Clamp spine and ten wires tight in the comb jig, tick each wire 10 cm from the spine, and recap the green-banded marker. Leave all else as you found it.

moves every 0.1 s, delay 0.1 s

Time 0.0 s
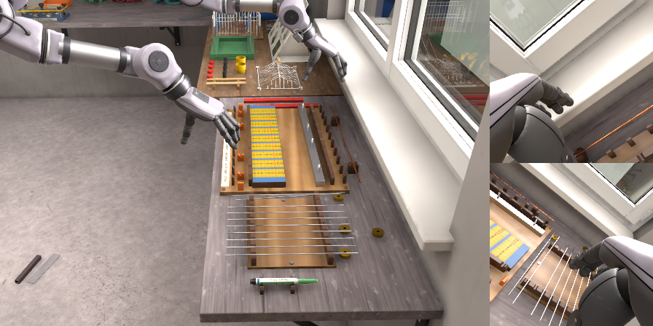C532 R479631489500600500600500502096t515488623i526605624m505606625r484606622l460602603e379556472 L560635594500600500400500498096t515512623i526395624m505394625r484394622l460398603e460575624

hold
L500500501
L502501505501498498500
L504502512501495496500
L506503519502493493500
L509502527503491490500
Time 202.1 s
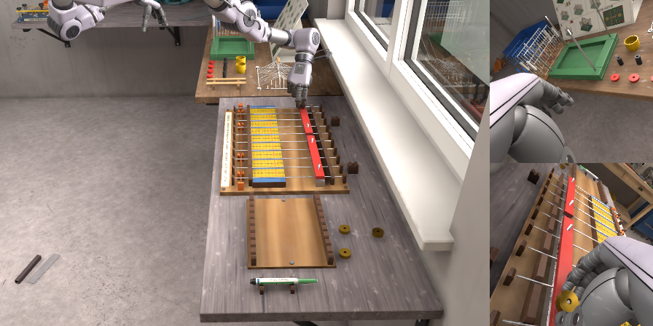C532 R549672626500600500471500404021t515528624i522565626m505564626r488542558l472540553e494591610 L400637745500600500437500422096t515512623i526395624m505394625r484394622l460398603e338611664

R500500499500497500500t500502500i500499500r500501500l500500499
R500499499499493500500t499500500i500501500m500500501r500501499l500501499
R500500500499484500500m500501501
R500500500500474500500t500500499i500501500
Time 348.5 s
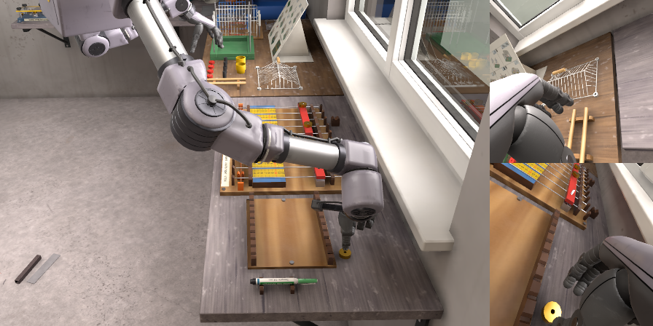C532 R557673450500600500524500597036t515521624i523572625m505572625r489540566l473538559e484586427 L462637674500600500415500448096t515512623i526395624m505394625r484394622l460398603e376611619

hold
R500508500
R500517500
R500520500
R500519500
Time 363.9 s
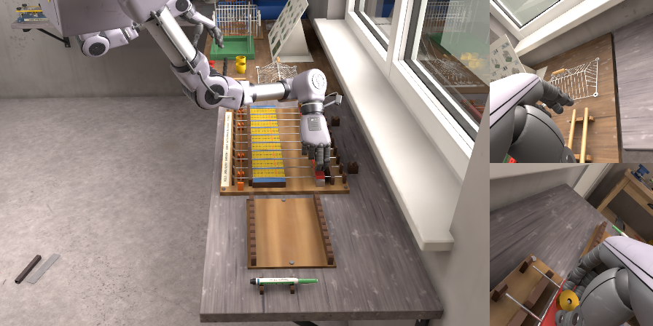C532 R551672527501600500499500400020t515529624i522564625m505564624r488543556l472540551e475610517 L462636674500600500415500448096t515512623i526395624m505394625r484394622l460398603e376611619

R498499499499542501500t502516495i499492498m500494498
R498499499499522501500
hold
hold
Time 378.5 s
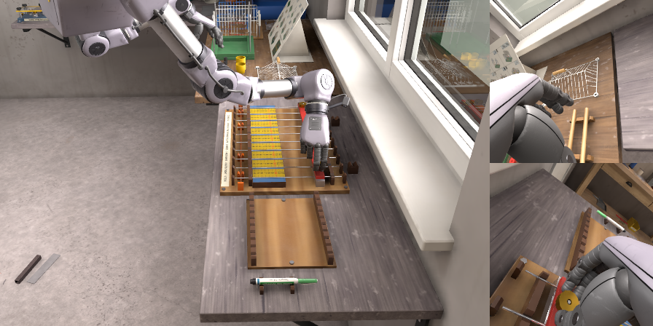C532 R551672526501600501479501402020t515529624i522564625m505564624r488543556l472540551e484605519 L462636674500600500415500448096t515512623i526395624m505394625r484394622l460398603e376611619

R498499499500512501500t502513497
Rt502514496m500495498
hold
R500500500500500500500
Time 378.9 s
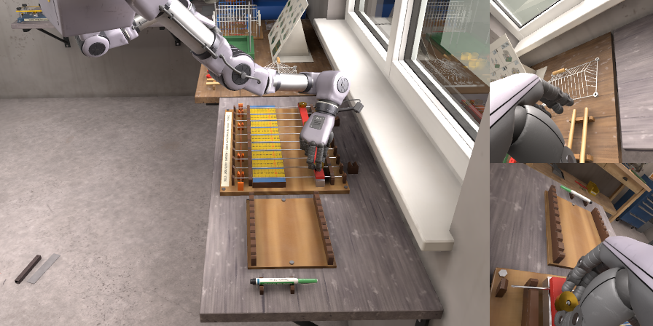C532 R551672526500600500452500412020t515528624i522564625m505564624r488543556l472540551e492599521 L462636674500600500415500448096t515512623i526395624m505394625r484394622l460398603e375611619

hold
hold
R499500499
R500500500500500500500
hold
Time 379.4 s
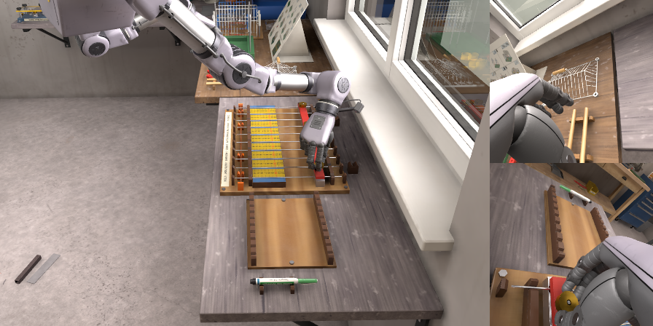C532 R551672526500600500451500413020t515529624i522564625m505564624r488543556l472540551e492599521 L462636674500600500415500448096t515512623i526395624m505394625r484394622l460398603e376611619

hold
hold
R499500499500499500500
R499500499500496500500t500507498i500497499m500498499
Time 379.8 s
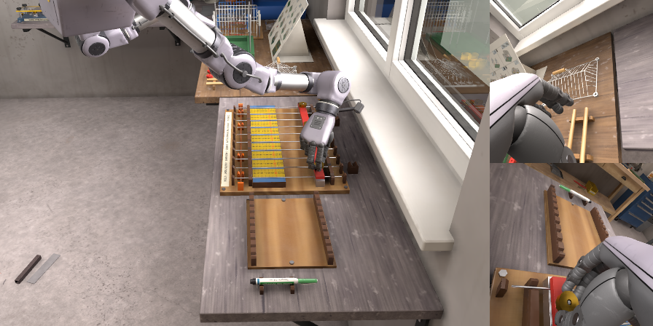C532 R551672526500600500451500413020t515529624i522564625m505564624r488543556l472540551e492598521 L462636674500600500415500448096t515512623i526395624m505394625r484394622l460398603e376611619

R498500499500492500500t500499500i500501500m500501500
R498500499500483500500
R499500499500472500500i500501500m500501500
R499501500500460500500t499500500i500501500m500501500
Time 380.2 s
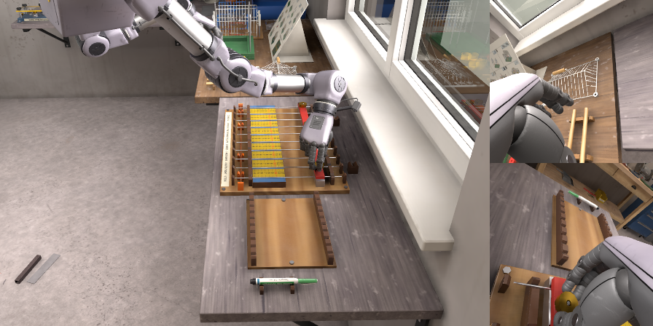C532 R551672526500600500463500407023t516527625i522565625m505565624r488543556l472540551e488601520 L462636674500600500415500448096t515512623i526395624m505394625r484394622l460398603e376611619

R498501500500449500500i500502500m500502500
R498501499500444500500i500501500m500501500
R499501499500443499500
R500500500500444499500m500499500
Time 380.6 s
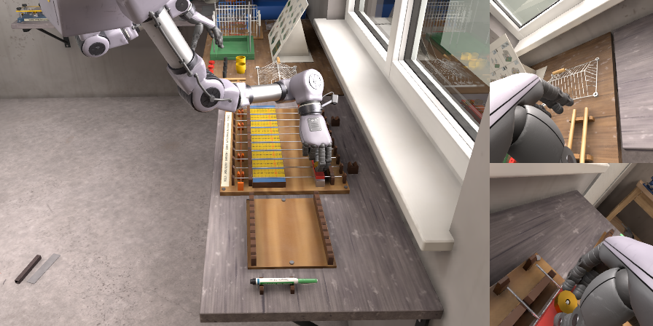C532 R550672526499600500531501405025t515526625i522567625m505566624r488543556l472540551e470612515 L462637674500600500415500448096t515512623i526395624m505394625r484394622l460398603e376611619

R500499500500444499500
R500499499500444499500
R500499499501444499500
R500499501501443499500
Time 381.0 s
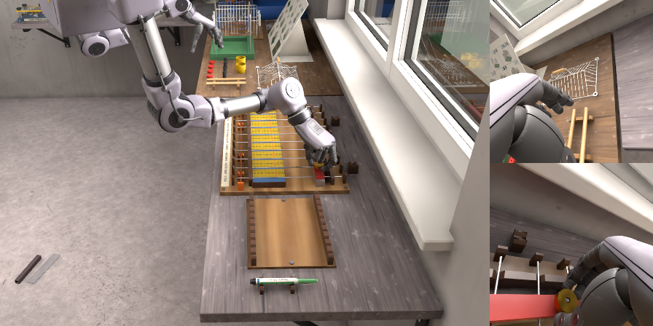C532 R550672526499600499590501457025t515526625i522567625m505565624r488543556l472540551e454619503 L462637674500600500415500448096t515512623i526395624m505394625r484394622l460398603e376611619

R500499500501443499500i500498500
R501499500501444499500
R500499500501444499500
R500499501501444500500i500497499
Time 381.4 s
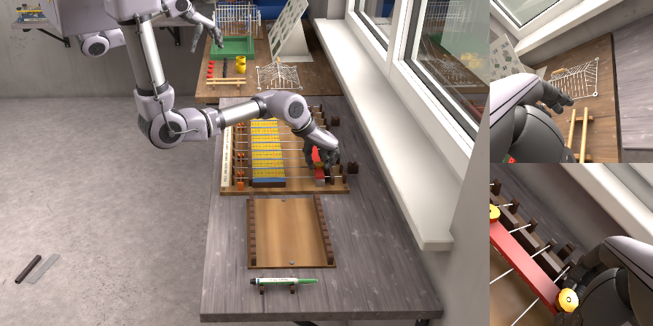C532 R551672526499600499593501538025t515526625i522568625m505565624r488543556l472540551e454621486 L462637674500600500415500448096t515512623i526395624m505394625r484394622l460398603e376611619

R500499501501443500500
R500499500501443500500
R499499500501444501500
R500499500501444501500i500498500
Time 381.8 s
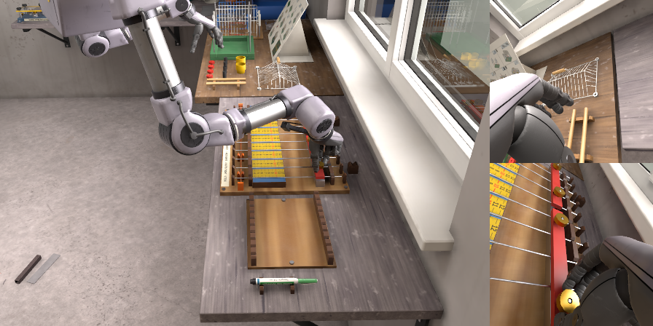C532 R551672526500600499534501594025t515526625i522567625m505566624r488543556l472540551e470617474 L462637674500600500415500448096t515512623i526395624m505394625r484394622l460398603e375611619

R501498500501445501500
R501498500501444501500
R500499500501444501500
R500499500500444500500
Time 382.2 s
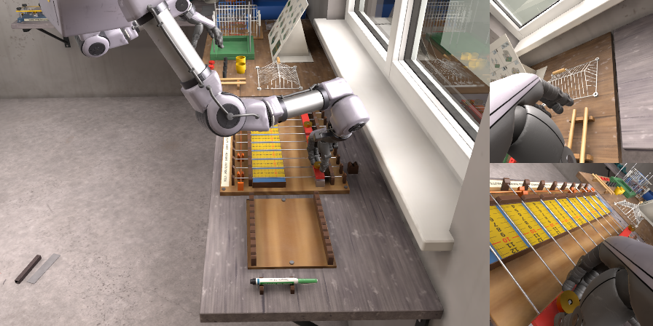C532 R551672526500600499455501589024t515526625i522566625m505566624r488543556l472540551e489609483 L462637674500600500415500448096t515512623i526395624m505394625r484394622l460398603e376611619

R500499501500448500500i500500499
R500498501500466501500
Ri500501500
R499500499499498500500
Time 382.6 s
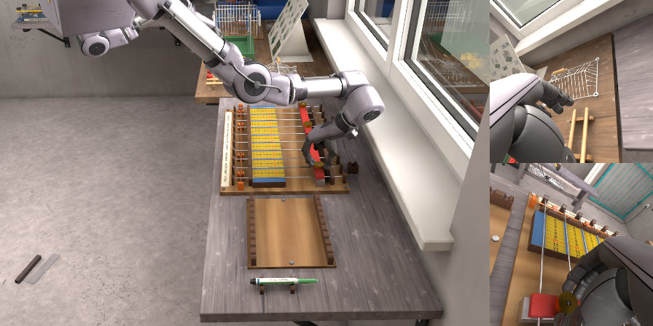C532 R551672526500600501408499540024t515526625i522565624m505566624r488543556l472540551e502598501 L462636674500600500415500448096t515512623i526395624m505394625r484394622l460398603e376611619

hold
Rt500503500i500501501m500501501r500497510l501497509
R501500500500503500500t500501500i500497501m500498502
R500501500500507500500t501508498i500499500m500499500
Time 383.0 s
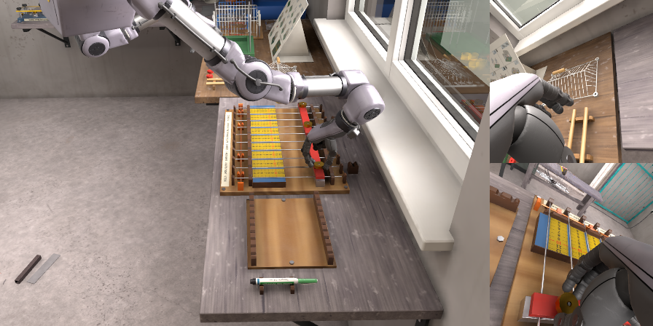C532 R550672526500600500408500538025t515526625i522567625m505566624r488542557l473539552e502598502 L462636674500600500415500448096t515512623i526395624m505394625r484394622l460398603e376611619

R500501500500517500500t502519494i499493497m500493497r500501500l500501500
R500501500500527500500t502526491i499490496m500490495r500500497l500500497
R499500500500539500500t502522492i499491497m500491496r500500497
R499500500500550499500t503522492i499490497m500490496r500500497l500500498
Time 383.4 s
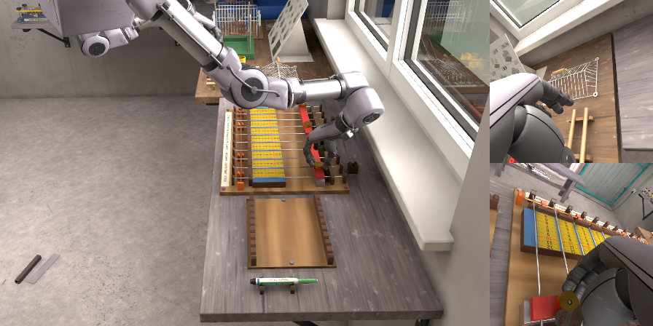C532 R551672526500600500419500559020t515530624i522565624m505565624r489540563l473538558e499602496 L462637674500600500415500448096t515512623i526395624m505394625r484394622l460398603e376611619

R499500500500555499500t503521493r500500497l500500498
R499500500501555500500l500500498
R500500500501555500500t503520494i499491498r500501497l500500498
R500500500501556499500t503519494i499492498m500491497l500501498
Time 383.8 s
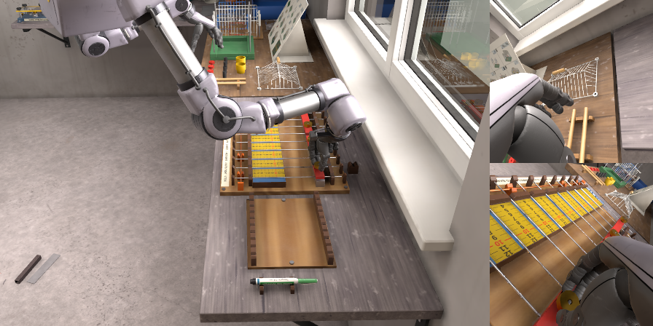C532 R551672526500600499484501599019t514531624i522565624m505565624r489540560l473537555e483612477 L462636674500600500415500448096t515512623i526395624m505394625r484394622l460398603e375611619

R500500500500555499500t503518495r500501498l500501498
R500500500500556499500t502516495i499492498m500492497r500501498l500501498
R500500500500555499500t502515496i499493498m500492497
R500500500499556499500t502513496m500493497r500501499l500501499
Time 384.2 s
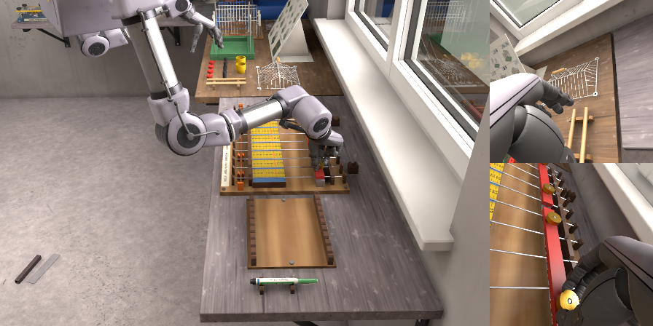C532 R550672526499600500562501579019t515531624i522565625m505565625r488541557l473538553e463619476 L462637674500600500415500448096t515512623i526395624m505394625r484394622l460398603e376611619

R500500499498555499500t502512496i499494498r500501499
R500500499498556499500t501511497m500494498l500501499
R501500499498556499500l500501499
R501500499498556499500t501513496i499492498m500493497
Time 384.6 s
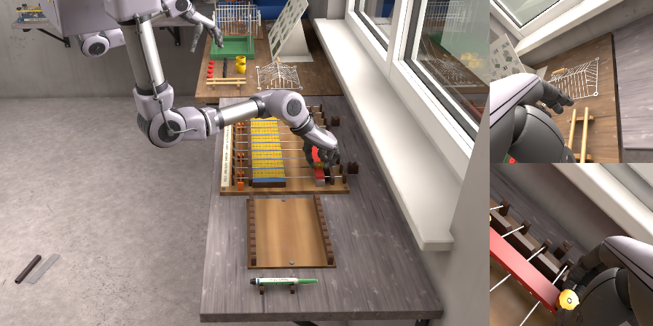C532 R550672526499600501600501509020t516531624i522566625m505565625r488543556l472539551e452621492 L462636674500600500415500448096t515512623i526395624m505394625r484394622l460398603e376611619

R500500499499556500500t501515495
R500500498499555500500
R500500498499556500500m500493498
R500500498499555500500i499492498
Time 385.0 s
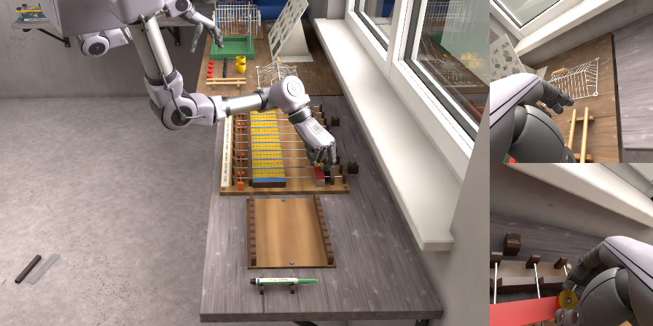C532 R551672527500600501573501432020t516530624i522565625m505565624r488543556l472540551e459617508 L462636674500600500415500448096t515512623i526395624m505394625r484394622l460398603e376611619

R500500498499556500500t500516495
R499500498499554501500
R499500498500555501500t500516495i500494498m500494498
R499500498500551501500
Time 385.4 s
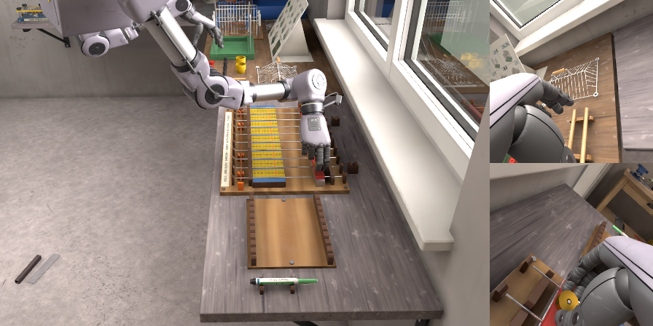C532 R551672527501600500499500400020t515530624i522565625m505564625r488543556l472540551e478608518 L462636674500600500415500448096t515512623i526395624m505394625r484394622l460398603e376611619

R498499498500534501500t501514496m500495498
Ri500495499
hold
Ri500496499m500496498
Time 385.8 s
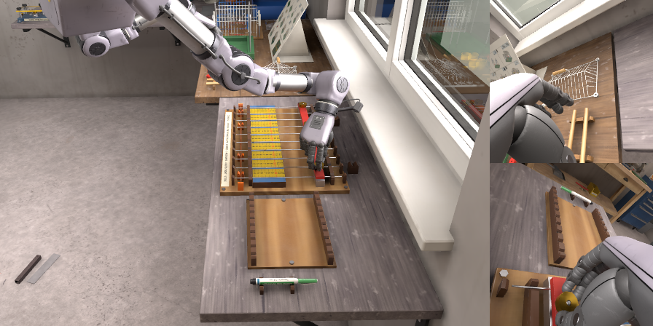C532 R551672526501600499452500412020t514529624i522564624m505564625r488543556l472540551e491599521 L462636674500600500415500448096t515512623i526395624m505394625r484394622l460398603e376611619

R499500499500500500500
hold
hold
hold
R499500499501497501500t501513497m500497499
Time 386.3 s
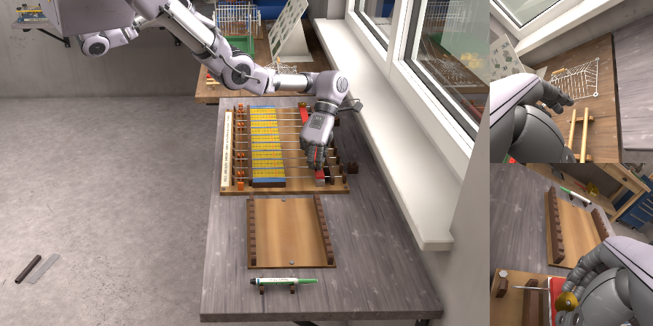C532 R551672526501600499452499412020t515529624i522564625m505564624r488543556l472540551e491599521 L462636674500600500415500448096t515512623i526395624m505394625r484394622l460398603e376611619

R499500499501492501500t501505499i500498500m500499500
R498500499501483500500t500499500i500501500m500501500
R498501499501472500500
R499502500501459500500m500501500
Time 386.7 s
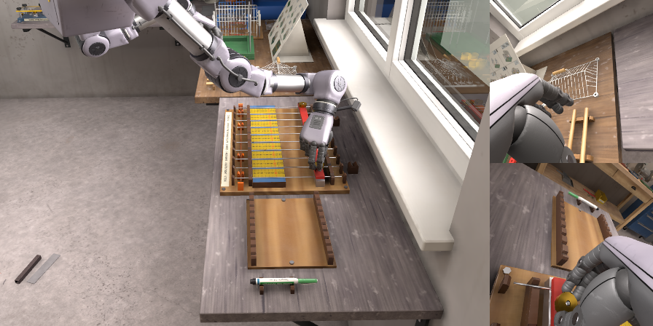C532 R551671526500600499463499407022t516527625i522564625m505564625r488543556l472540551e488601520 L462636674500600500415500448096t515512623i526395624m505394625r484394622l460398603e376611619

R499502501501450500500t499501499i500502500m500502500
R498501500500444500500t499500499i500502500
R499501500500443500500i500501500
R500500500500444500500
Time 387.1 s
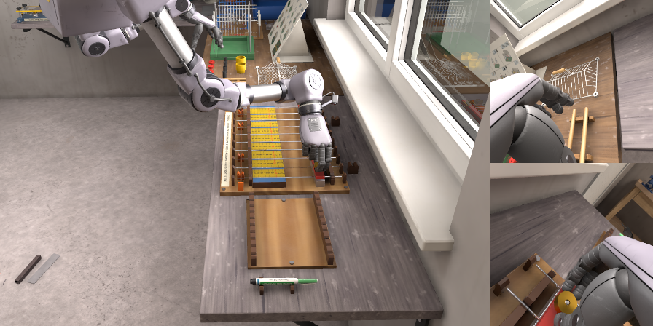C532 R551672526499600500530500405025t515526624i522566625m505566625r488543556l472540551e470612515 L462637674500600500415500448096t515512623i526395624m505394625r484394622l460398603e376611619

R500500500501444499500
R500500500501442499500t500499500r500500501l500500501
R500499499501444499500m500501500r500499503l500499503
R500498500501443499500
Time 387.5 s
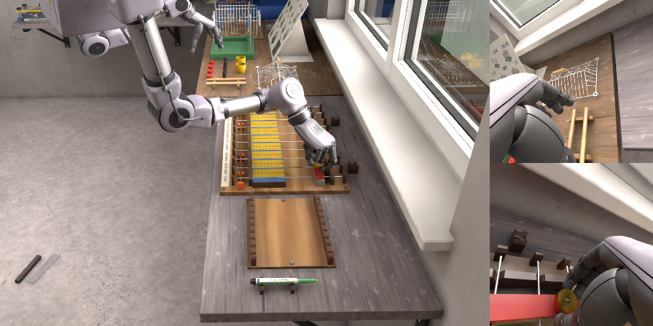C532 R550672526499600499590501457026t515526624i522567625m505566625r488543556l472540551e455619503 L462637674500600500415500448096t515512623i526395624m505394625r484394622l460398603e376611619

R500498501501443499500i500499500
R500498501501443499500
R500498501502443499500
R500498501502443500500
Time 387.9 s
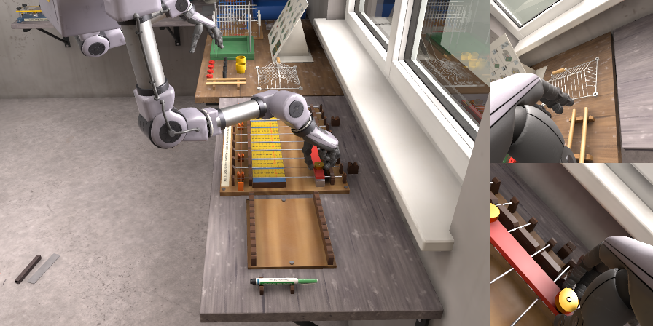C532 R551672526499600498593502537028t515525624i522568625m505567625r488542559l473539554e454621486 L462637674500600500415500448096t515512623i526395624m505394625r484394622l460398603e375611619

R500498501502443500500i500497499
R498499502502442500500i499494499
R497499502502443500500r500499502l500499501
R499498500502443500500
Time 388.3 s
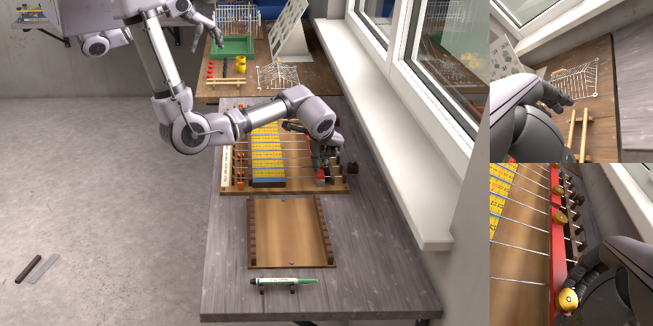C532 R551672526500600498535502593028t515525624i522568625m505567625r488542559l473539554e470617474 L462637674500600500415500448096t515512623i526395624m505394625r484394622l460398603e376611619

R501498500501443500500
R501499501501443500500i500499500
R500499501501443501500
R500499501501443501500
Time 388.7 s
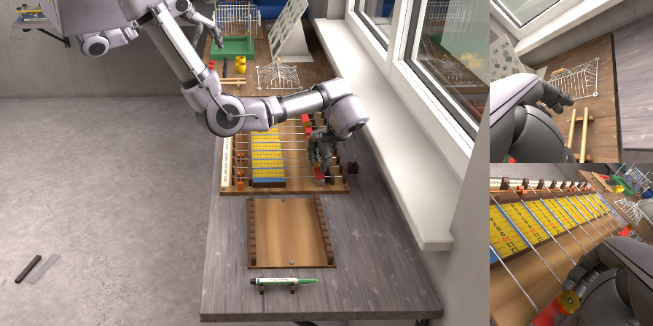C532 R551672526500600499456501590028t515525624i522567625m505568625r489541560l473538554e489609483 L462637674500600500415500448096t515512623i526395624m505394625r484394622l460398603e376611619

R500498502501447500500i500501500
R500498502500467500500
R500499501500487500500r500500501l500500501
Rt500501500i500501500r500499503l500500503
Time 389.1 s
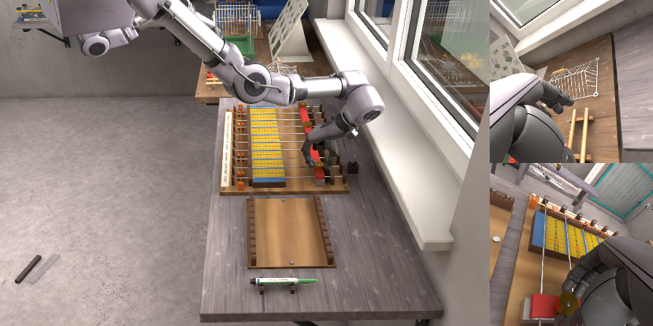C532 R551672526500600500409500541028t515525624i522567625m505568625r489541560l473538555e502599501 L462636674500600500415500448096t515512623i526395624m505394625r484394622l460398603e376611619

Rr500499504l500500504
Ri500501500r500500504
R500500501m500501500
R500500500500501500500t500502500i500497500m500498500r500500502l500500501
